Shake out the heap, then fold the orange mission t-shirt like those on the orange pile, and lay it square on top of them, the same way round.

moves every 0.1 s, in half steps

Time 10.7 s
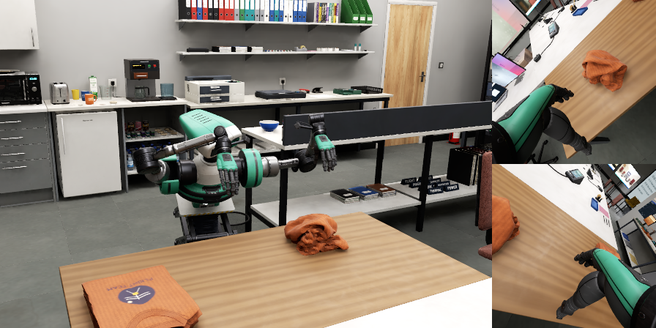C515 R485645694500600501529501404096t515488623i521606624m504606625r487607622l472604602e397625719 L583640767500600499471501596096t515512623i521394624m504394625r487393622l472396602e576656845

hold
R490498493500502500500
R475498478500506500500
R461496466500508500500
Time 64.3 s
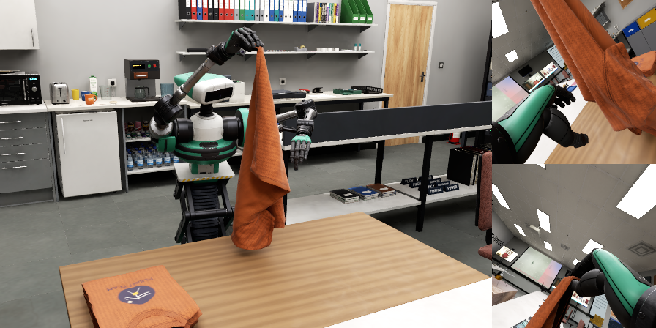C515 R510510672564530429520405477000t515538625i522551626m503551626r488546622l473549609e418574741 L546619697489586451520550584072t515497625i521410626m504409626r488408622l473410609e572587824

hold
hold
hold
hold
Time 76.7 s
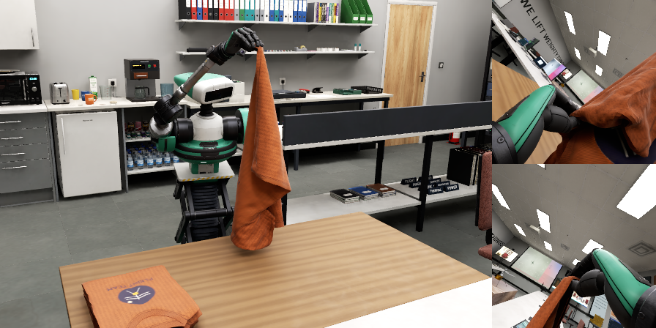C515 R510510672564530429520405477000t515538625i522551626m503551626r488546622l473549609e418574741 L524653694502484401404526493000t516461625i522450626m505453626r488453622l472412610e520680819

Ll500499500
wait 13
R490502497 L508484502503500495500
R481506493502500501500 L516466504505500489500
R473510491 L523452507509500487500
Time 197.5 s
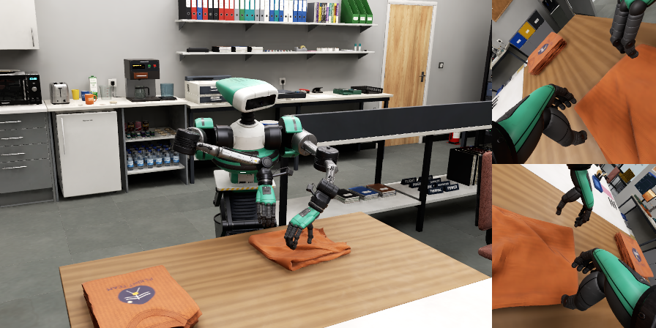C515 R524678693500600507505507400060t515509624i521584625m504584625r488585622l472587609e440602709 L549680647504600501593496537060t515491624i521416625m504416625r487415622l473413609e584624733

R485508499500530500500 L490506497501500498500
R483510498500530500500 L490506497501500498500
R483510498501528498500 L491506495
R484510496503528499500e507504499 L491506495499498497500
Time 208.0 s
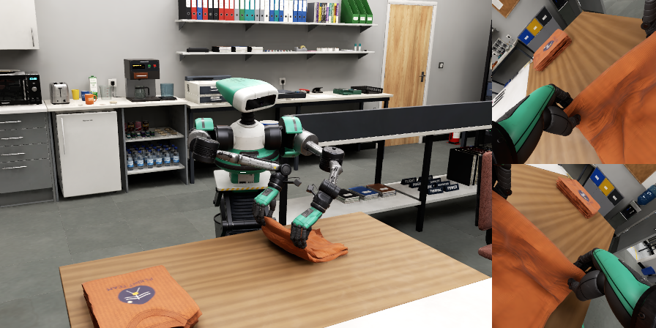C515 R522680699500600499424499435006t516542621i521563625m503563625r488558622l472560609e459610709 L552678648500600499590501544005t516458622i520438625m504439624r487442622l472443609e590626737

R528410515490500511500e553410525 L529408513494500515500e547468526
R524406515491500513500i499480493 L525406513495500513500e538470522
R520408515491500513500e531460518 L521408511495500513500e530474520
R518406509492500512500m501489496l500499500e524460519 L519406507495500513500
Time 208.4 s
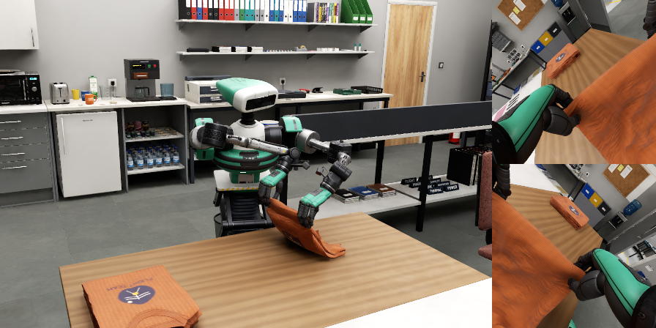C515 R526661701491599493425489435006t516542621i520563625m504563625r488558622l472560609e468596713 L557660651490599495589511543005t516458622i520438625m504439624r487442622l472443609e599620741

R515408506490500511500t504525487r500498500e526436532 L516406504493500514500
R510408503490498511500e524418541 L513408505493498514500
R506420501491496509500t504526487e517430538 L512422504495496511500
R502454501495498506500e505464521 L508454502
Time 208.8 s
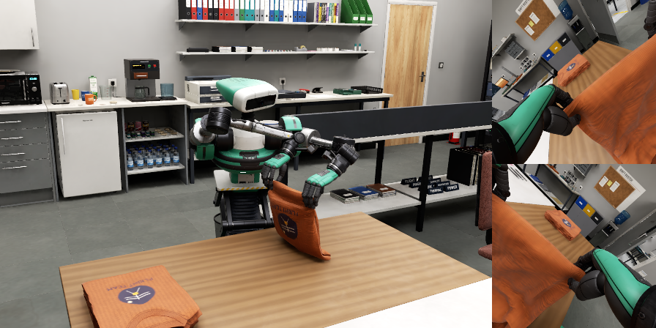C515 R528644701485598486427480435006t516543621i520564626m504563625r487558622l472559609e472583720 L559642651482598490588520544004t516458622i520438625m504439624r487442622l472443609e602615744

Re503488508 L500486500501500503500
Ri500479492m501488495l500499500
hold
L500498500
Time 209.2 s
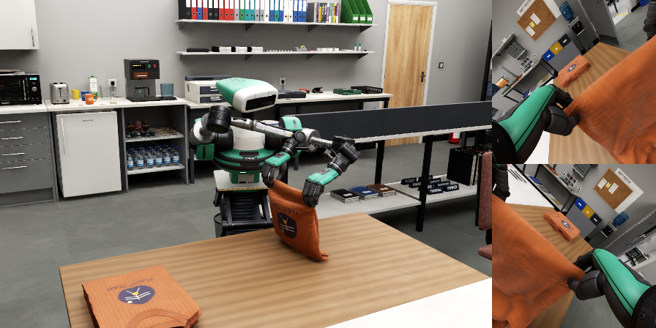C515 R528644701484598486427479435006t517543621i523564626m505563626r487558622l472558609e472581721 L559642651481598491587521544004t516458622i520438625m504439624r487442622l472443609e602614744

Rr500498499
hold
hold
hold
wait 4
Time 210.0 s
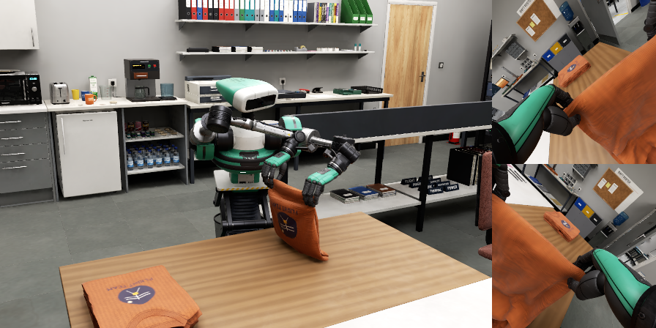C515 R528644701484598486427479435006t517543621i523564626m505563626r487557622l472558609e472581721 L559642651481598491587521544004t516458622i520438625m504439624r487442622l472443609e602614744

R498494499500498500500 L502494501499498502500
R496466495495494504500e494474512 L506466501497494505500
R492432489492488507500e491450527 L513434502493488510500
R486414484490482511500e480442530 L516412504492482512500
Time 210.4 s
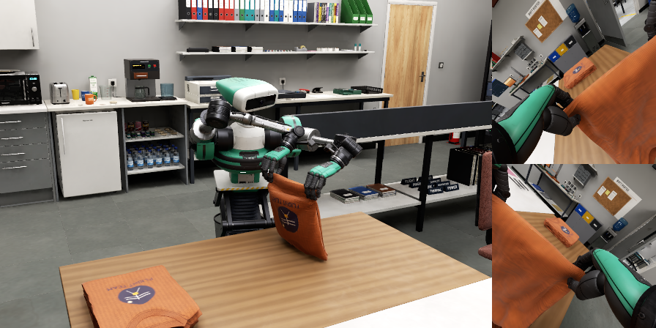C515 R527635699482597482432475432006t517543621i523564626m505563626r487557622l472558609e471576724 L560634651478597487584526548004t516458622i520438625m504439625r487442622l472443609e604612746

R479414480490478511500t502526486 L520414506492476512500
R476418472488474510500e457452523 L519416503491472513500
R473424466488472510500e452444532 L517424502491470513500
R471430460486468509500e446450531 L517430506490468511500
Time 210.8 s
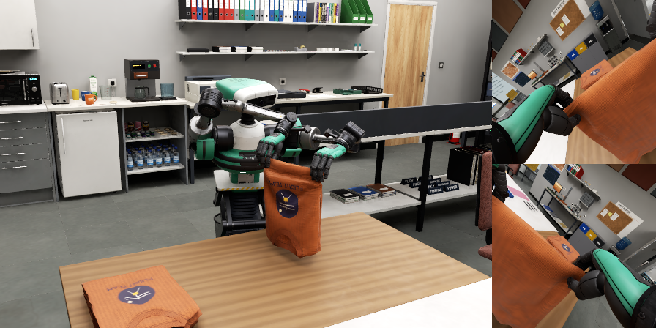C515 R522619692480594471447465423005t518543621i523564626m505562626r487557622l472558609e463566729 L564617651473593477571536561004t516458622i520438625m504439625r487442622l472443609e610609752

R471436460486466509500e437462522 L516436508490466511500
R469446455487466507500 L516446508491466509500
R471452451488466505500e425494497 L513452505492466507500
R471462447491466504500i497478492 L511462505491466504500m500509496
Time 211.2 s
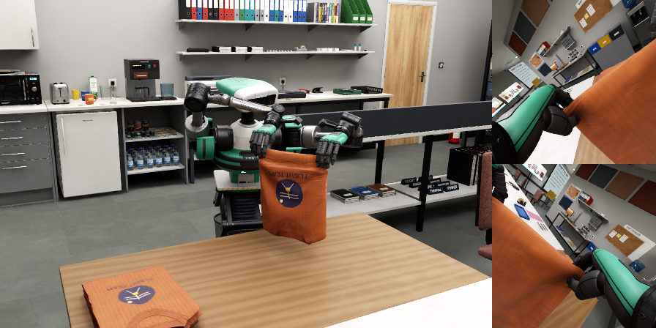C515 R516608682484590459469456416005t519543621i522564626m505562625r487556622l472558609e449561731 L567607653475590465552543573004t515458622i520438625m504439625r487442622l472443609e615605759

R472468445492466503500 L505468507491464504500
R473474443493466501500 L503476508493464505500
R476480445493464501500 L502482510494464504500
R478488442494464499500 L500488509495466502500
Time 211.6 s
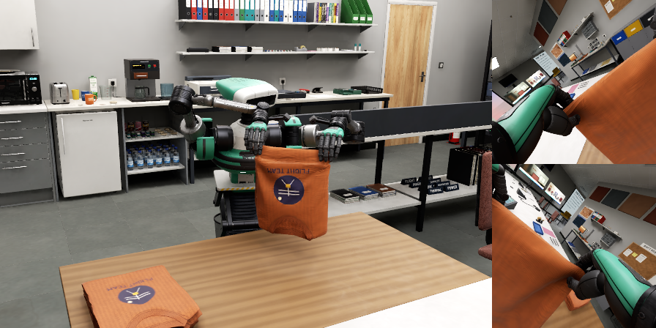C515 R512604670494588452491452413004t519544621i520564626m504562625r487556621l472558609e434563730 L568602654483587455532549581004t515458622i520438625m503439625r487442622l472443609e618602765

R479494440494466499500e432526497 L497490510496466500500e505480516
R482498439496466498500e437530497 L495496511497464501500e500480509
R483500442498466499500e441532497 L492498512499464502500e496482503
R484500444501466498500e449534494 L490498511500466500500
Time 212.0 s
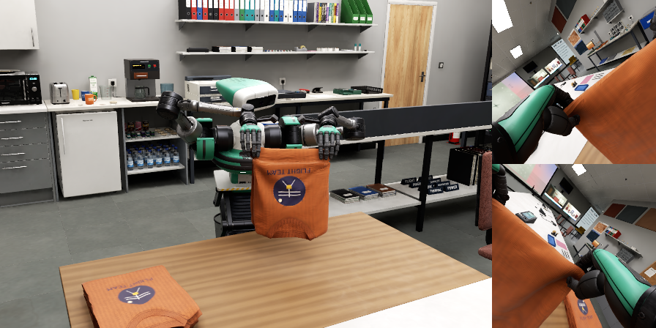C515 R509603658506587450512450414004t520544621i519564626m504561625r487556621l472558609e422569729 L567602656493587451511550586004t515458622i520438625m503439625r487442622l472443609e619599768

R486500448501470498500 L488498510500470500500
R490500454499474497500 L488498510500474500500r500503499
R494500463499478497500t499525487 L491500509500478500500
R497498471500484500500 L495498506500482500500
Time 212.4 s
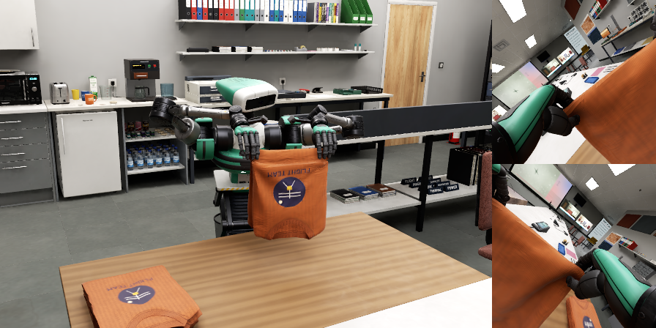C515 R507603650515586452526450418003t521544621i519565626m504561625r487556621l472558609e415575728 L565602657502587450496550587004t514458622i520438625m503439625r487442622l472443609e617596765

R499500479500488500500 L495498504500488500500
Rr500499500l500499500
R499498497i501477491
L501498503500498500500
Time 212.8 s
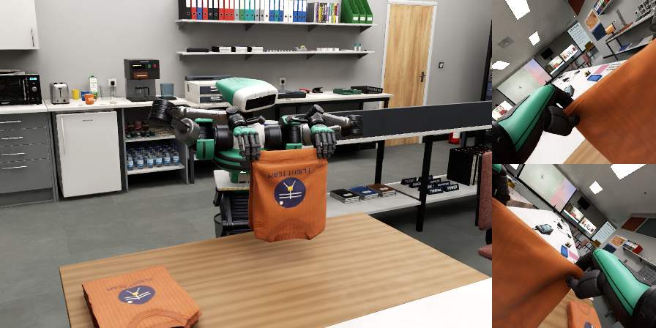C515 R507603648516586453530450419003t522544621i521565626m504561625r487555621l472557609e414576728 L565601658504587450493550586004t514458622i520438625m503439625r487442622l472443609e616596764

hold
Rt498525486m500489496
L500498500
hold
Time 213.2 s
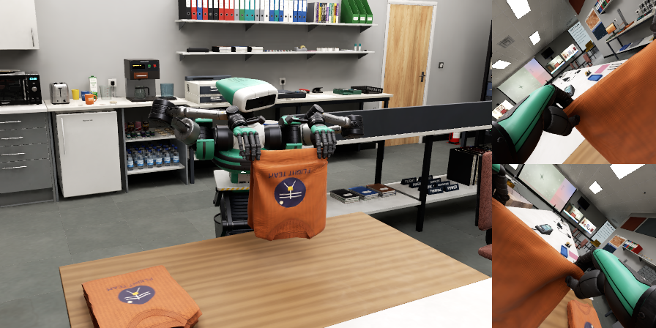C515 R507603648516586453529450419003t523544621i522564626m504560626r487555621l472557609e414576728 L565601658504587450493550586004t514458622i520438625m503439625r487442622l472443609e616595764

Rt498526486
Ri498476491
hold
Rl500499500
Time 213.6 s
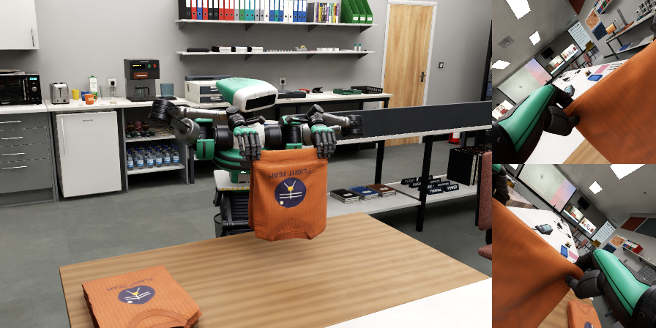C515 R507603648516586453529450419003t522544621i522564626m504560626r487555621l472557609e414576728 L565601658504587450493550586004t514458622i520438625m503439625r487442622l472443609e616595764

Rr500499500
Rm501489495
hold
hold
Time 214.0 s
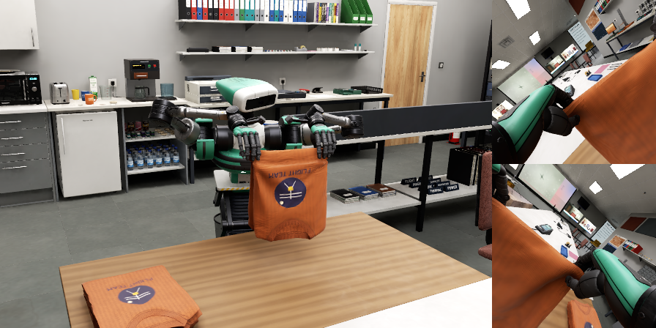C515 R507603648516586453529450419003t523544621i522564626m504560626r487554621l472556609e414576728 L565601658504587450493550586004t514458622i520438625m503439625r487442622l472443609e616595764

hold
hold
hold
B500499500
B501496501
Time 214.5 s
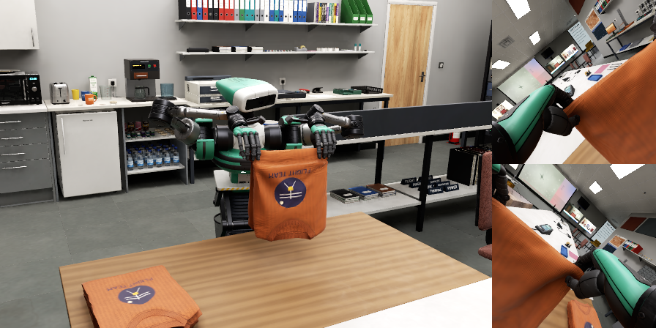C515 R507603648516586453530450419003t523544621i522564626m504560626r487554621l472556609e414576728 L565601658504587450493550586004t514458622i520438625m503439625r487442622l472443609e616595764

B502490503
R498500499501500498500 B504483505
B505475507
B506469508
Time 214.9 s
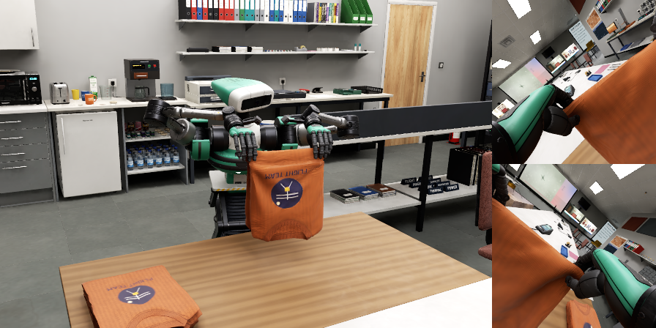C515 R503603645517587453531450419003t523544621i522564626m504560626r487554621l472556609e409576724 L560601656505587450491550586004t514458622i520438625m503439625r487442622l472443609e611595763

R494500499 B507463510
B509457512
R497498501 B510451514
B511446516
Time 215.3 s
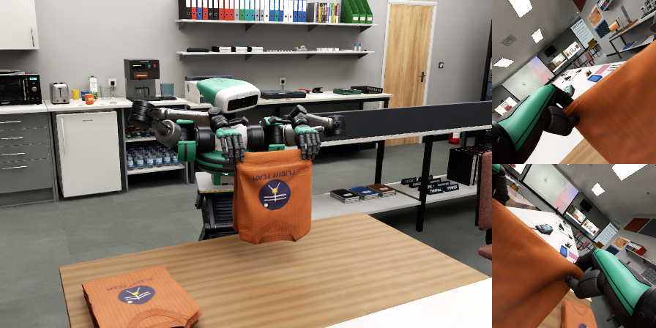C515 R491603639519587454533450420003t523544621i522564626m504560626r487554621l472556609e396576715 L548601651506587450488550586004t514458622i520438625m503439625r487442622l472443609e596595761

B512442517
B514437518
B514433518
B515430519
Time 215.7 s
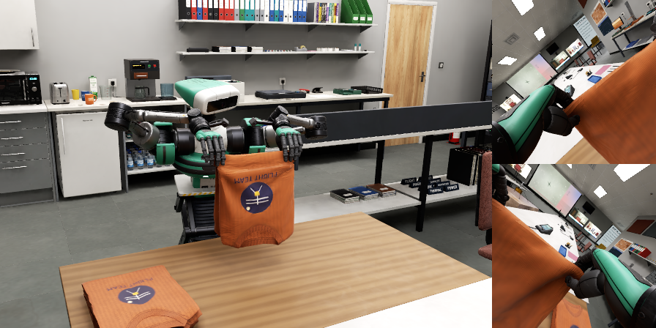C515 R475603628521587455537450422003t523544621i522564626m504560625r487554621l472556609e377576700 L532601644509587451484550585004t514458622i520438625m503439625r487442622l472443609e575595756

B515428520
B516425521
B516424522
B517423522
